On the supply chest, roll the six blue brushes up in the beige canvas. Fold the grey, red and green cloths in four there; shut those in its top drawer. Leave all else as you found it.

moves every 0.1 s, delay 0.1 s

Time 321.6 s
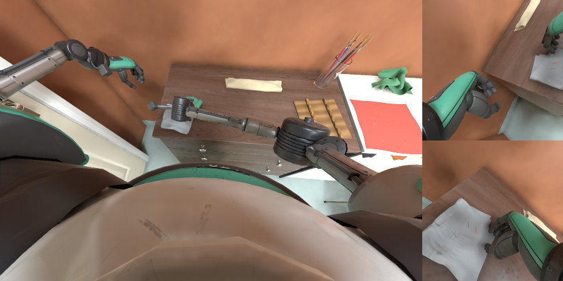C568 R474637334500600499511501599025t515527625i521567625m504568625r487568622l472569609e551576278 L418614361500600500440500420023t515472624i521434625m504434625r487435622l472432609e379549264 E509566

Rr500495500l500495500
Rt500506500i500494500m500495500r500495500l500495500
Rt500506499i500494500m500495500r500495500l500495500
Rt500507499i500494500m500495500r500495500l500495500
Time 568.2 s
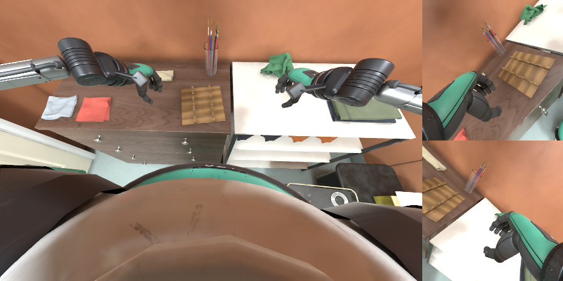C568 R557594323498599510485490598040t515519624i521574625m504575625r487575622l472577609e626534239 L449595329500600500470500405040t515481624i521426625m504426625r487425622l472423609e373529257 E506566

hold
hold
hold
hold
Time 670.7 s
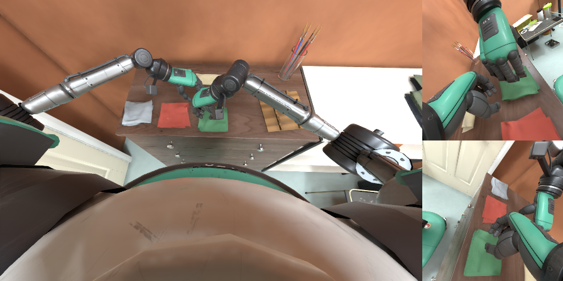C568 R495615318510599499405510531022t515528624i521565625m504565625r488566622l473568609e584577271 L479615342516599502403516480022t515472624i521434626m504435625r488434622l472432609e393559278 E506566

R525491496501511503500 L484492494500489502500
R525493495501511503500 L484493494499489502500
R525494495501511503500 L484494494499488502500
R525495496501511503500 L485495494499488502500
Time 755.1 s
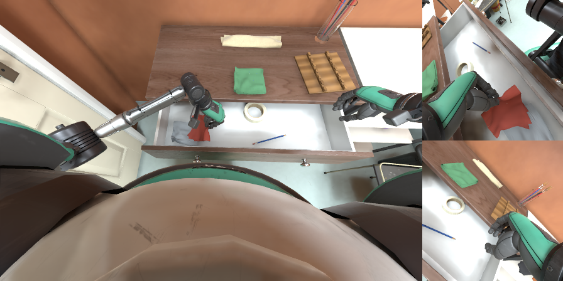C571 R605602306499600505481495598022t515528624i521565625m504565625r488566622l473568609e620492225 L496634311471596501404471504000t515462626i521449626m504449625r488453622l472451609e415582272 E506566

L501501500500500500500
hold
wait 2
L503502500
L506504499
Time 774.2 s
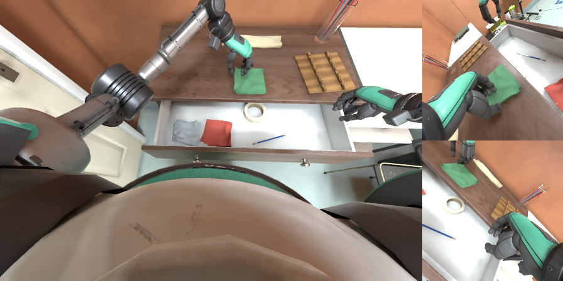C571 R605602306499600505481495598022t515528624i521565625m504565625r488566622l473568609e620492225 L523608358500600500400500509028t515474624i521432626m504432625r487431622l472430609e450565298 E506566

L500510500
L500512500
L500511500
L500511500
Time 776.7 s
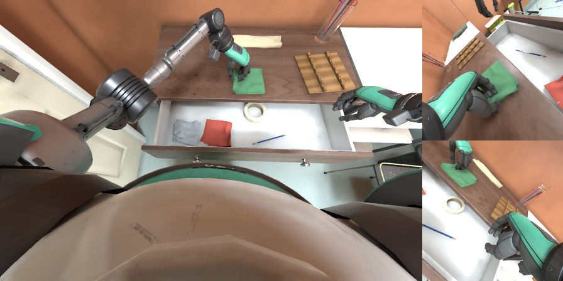C571 R605602306499600505481495598022t515528624i521565625m504565625r488566622l473568609e620492226 L524616359500600500400500509015t515468624i521439626m504439625r487441622l473438609e451567296 E506566

Lt500495500i500507499m500505500r500506499l500504500
Lt500494499i500507499m500505500r500506500l500504500
L499503500t499493499i500506499m500505500r500505500l500505500
Lt499494500i500506500m500505500r501505500l500505500
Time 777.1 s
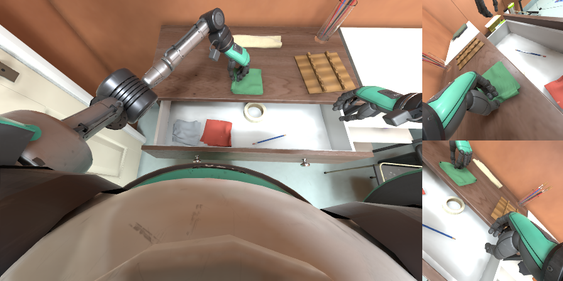C571 R605602306499600505481495598022t515528624i521565625m504565625r488566622l473568609e620492226 L524616359500600500400500509005t516465625i521445626m504445625r487449622l472443609e451567296 E506566

L498503500i500505500m500505500l500505500
Lt500498500i500506499m500506500l500505500
Lt500494498i499503499m500502499
Lt500488496i499505498m500502498
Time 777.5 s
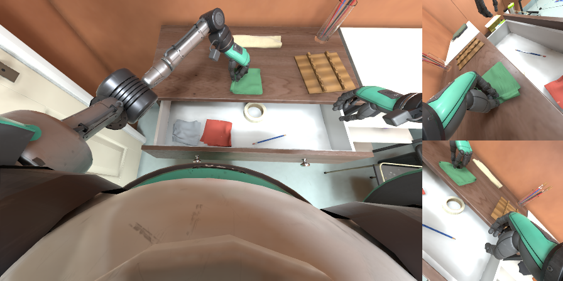C571 R605602306499600505481495598022t515528624i521565625m504565625r488566622l473568609e620492226 L524616359500600501400500509001t515465626i522449626m504449626r488453622l472449609e451567296 E506566

Lt501483495i499507497m500503498
Lt501483495i499508497
Lt501483495
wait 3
L499502501
hold
L499503500
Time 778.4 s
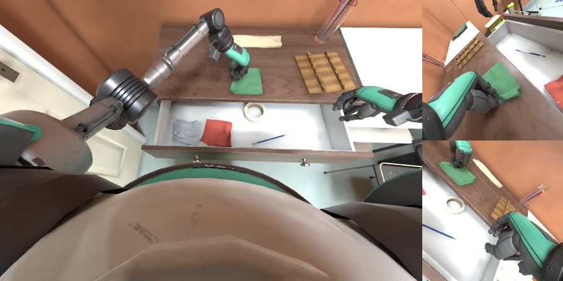C571 R605602306499600505481495598022t515528624i521565625m504565625r488566622l473568609e620492226 L524616359500600500400500509000t515463626i521448626m504449626r488453622l472451609e451567296 E506566

hold
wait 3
L500499501
L500495500
L500491500
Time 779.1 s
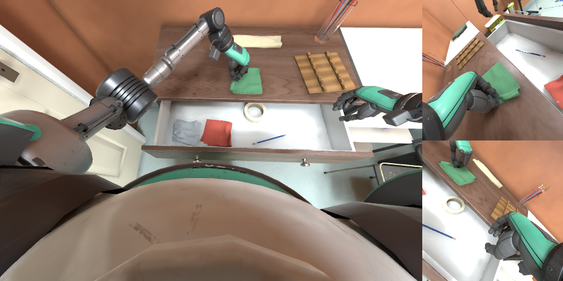C571 R605602306499600505481495598022t515528624i521565625m504565625r488566622l473568609e620492226 L524616359500600500400500509000t515463626i521448626m504449626r488453622l472451609e451567296 E506566

L500489500499499500500
L501488500
L502488500
L501489500
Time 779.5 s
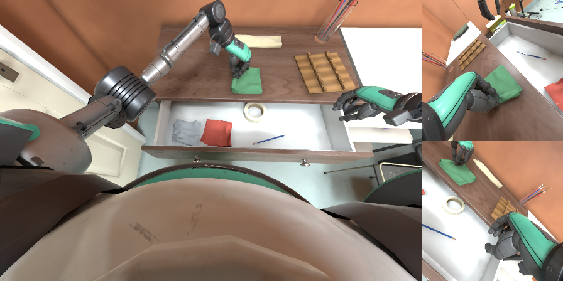C571 R605602306499600505481495598022t515528624i521565625m504565625r488566622l473568609e620492225 L524611359500600499400500508000t515463626i521448626m504449626r488453622l472451609e451566297 E506566

L501492500
L500496500
L500498500
hold
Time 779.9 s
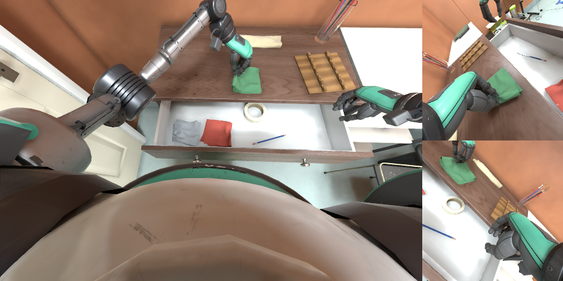C571 R605602306499600505481495598022t515528624i521565625m504565625r488566622l473568609e620492225 L524608359500600499400500508000t515463626i521448626m504449626r488453622l472451609e451565297 E506566

hold
L501496499
L503492499
L504488500
L504487499
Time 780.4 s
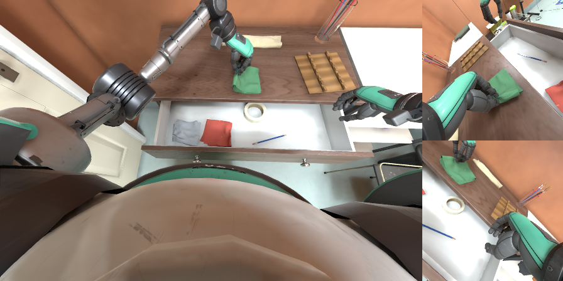C571 R605602306499600505481495598022t515528624i521565625m504565625r488566622l473568609e620492225 L525607358500600499400500508000t515463626i521448626m504449626r488453622l472451609e451565298 E506566

L503486499
L503486499
L504487500
L504488500
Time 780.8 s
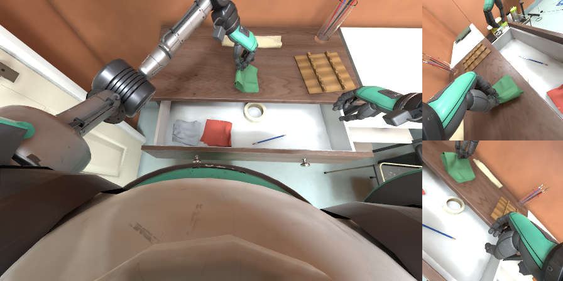C571 R605602306499600505481495598022t515528624i521565625m504565625r488566622l473568609e620492225 L527600358500600500400500508000t515463626i521448626m504449626r488453622l472451609e452562299 E506566

L503489499501501501500
L502491499
L502495500500500500500
L501498500
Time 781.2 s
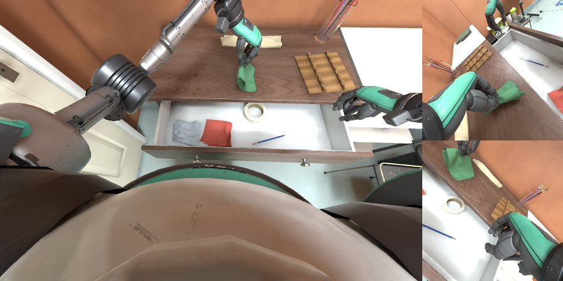C571 R605602306499600505481495598022t515528624i521565625m504565625r488566622l473568609e620492225 L528596358499600500400499509000t515463626i521448626m504449626r488453622l472451609e452561300 E506566

hold
hold
L500495499
L502490499
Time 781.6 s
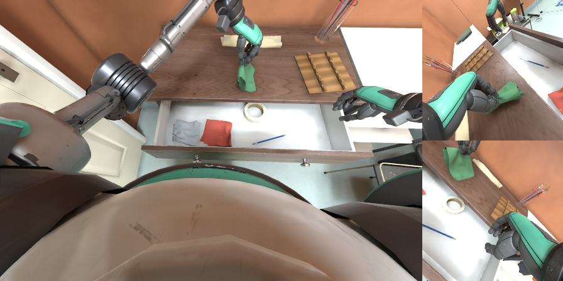C571 R605602306499600505481495598022t515528624i521565625m504565625r488566622l473568609e620492225 L528596358499600500400499508000t515463626i521448626m504449626r488453622l472451609e453561300 E506566

L503486500
L503486499
L503485499
L503484499
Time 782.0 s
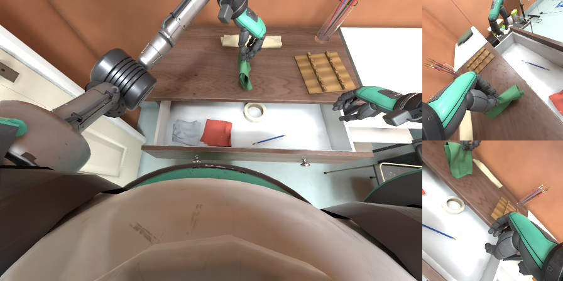C571 R605602306499600505481495598022t515528624i521565625m504565625r488566622l473568609e620492225 L529590358499600500400499508000t515463626i521448626m504449626r488453622l472451609e453559301 E506566

L503484499
L502485499
L502487499
L502490500500500499500
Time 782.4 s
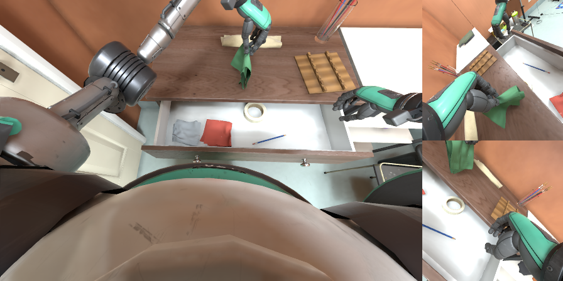C571 R605602306499600505481495598022t515528624i521565625m504565625r488566622l473568609e620492225 L531583357500600500400500508000t515463626i521448626m504449626r488453622l472451609e454556302 E506566

L501495500
L500498500
hold
hold
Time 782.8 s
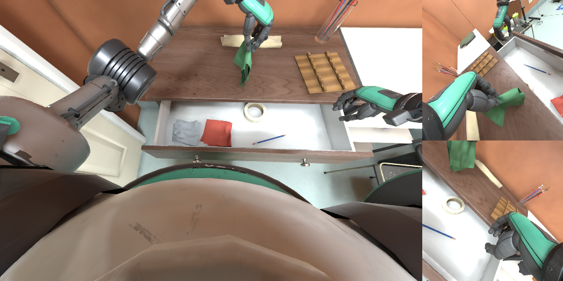C571 R605602306499600505481495598022t515528624i521565625m504565625r488566622l473568609e620492225 L531582357500600500400500508000t515463626i521448626m504449626r488453622l472451609e454556302 E506566

hold
hold
hold
hold
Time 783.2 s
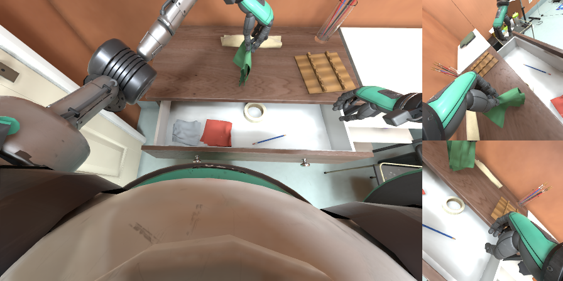C571 R605602306499600505481495598022t515528624i521565625m504565625r488566622l473568609e620492225 L531582357500600500400500508000t515463626i521448626m504449626r488453622l472451609e454556302 E506566

hold
hold
hold
hold
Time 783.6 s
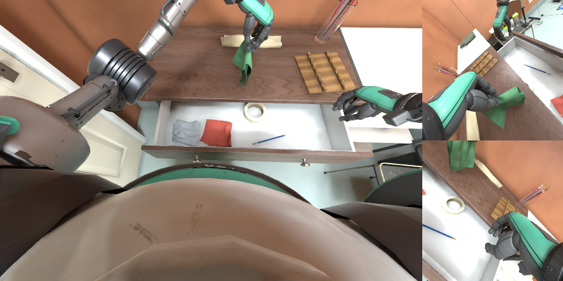C571 R605602306499600505481495598022t515528624i521565625m504565625r488566622l473568609e620492225 L531582357500600500400500508000t515463626i521448626m504449626r488453622l472451609e454556302 E506566

hold
hold
hold
hold
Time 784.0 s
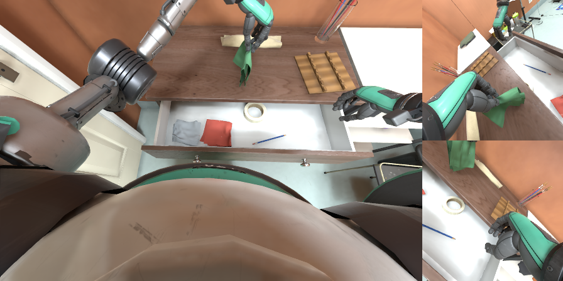C571 R605602306499600505481495598022t515528624i521565625m504565625r488566622l473568609e620492225 L531582357500600500400500508000t515463626i521448626m504449626r488453622l472451609e454556302 E506566

hold
L497497495
L495495489
L493493485500499501500
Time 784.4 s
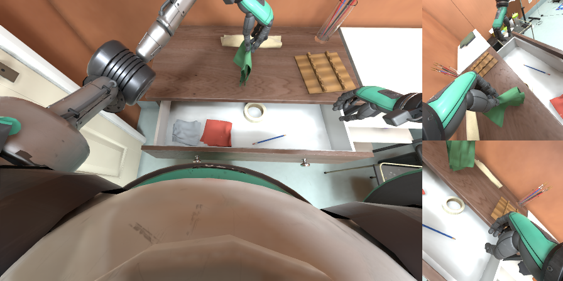C571 R605602306499600505481495598022t515528624i521565625m504565625r488566622l473568609e620492225 L530581356500600500400500508000t515463626i521448626m504449626r488453622l472451609e454556302 E506566

L491492482
L488494480500499500500
L487496478e475508496
L485497477499499500500e471504497
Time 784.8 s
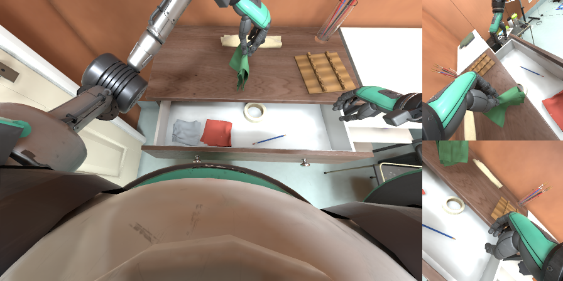C571 R605602306499600505481495598022t515528624i521565625m504565625r488566622l473568609e620492225 L526578348500600501400500507000t515463626i521448626m504449626r488453622l472451609e447561300 E506566

L483499477e473506495
L481501477499499500500
L480500478
L480500479
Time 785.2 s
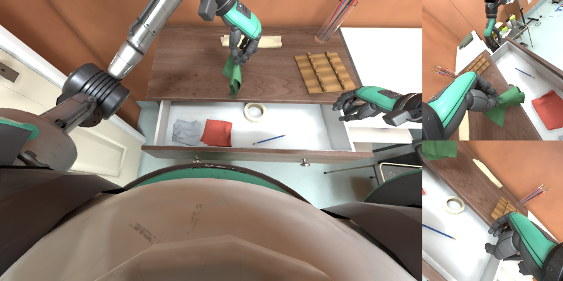C571 R605602306499600505481495598022t515528624i521565625m504565625r488566622l473568609e620492225 L519578338500600500400500505000t515463626i521448626m504449626r488453622l472451609e435565297 E506566

L480500479
L480500479499499500500
L480501479
L481503478500499501500
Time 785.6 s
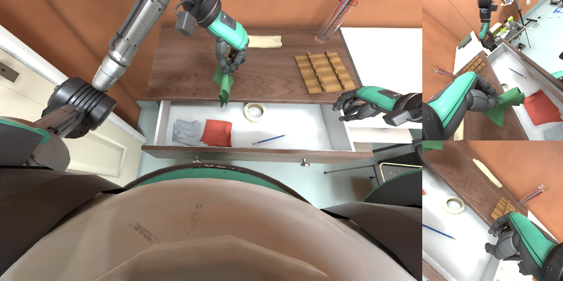C571 R605602306499600505481495598022t515528624i521565625m504565625r488566622l473568609e620492225 L510578329500600500400500504000t515463626i521448626m504449626r488453622l472451609e426569292 E506566

L482506477500500502500
L482510478500500503500
L483514479
L486517482499500502500
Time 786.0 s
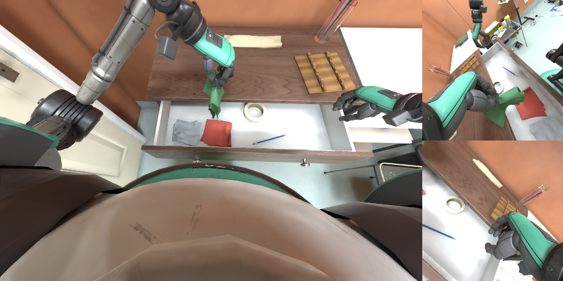C571 R605602306499600505481495598022t515528624i521565625m504565625r488566622l473568609e620492225 L502582319498600501400498504000t515463626i521448626m504449626r488453622l472451609e416571286 E506566

L489518486499500502500
L493521490500500503500
L495525492500501503500
L496528495500501503500
